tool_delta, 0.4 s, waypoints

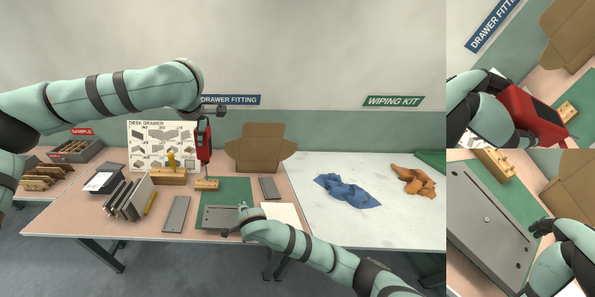R 72 569 296, 1 100 0, 2 0 100, 81, tips 12 -27 94, 17 105 94, 3 106 95. L -60 244 383, 2 100 -4, -5 -3 -100, 35, tips 7 -14 104, 20 -60 106, 5 -63 105. Base. Camera 631, 0 59 81, 100 0 0

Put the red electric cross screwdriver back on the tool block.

R541425498501500501500t501500500i500500500m500500500 L422454481501500502485t513454478i496530487m499517494 B500500500
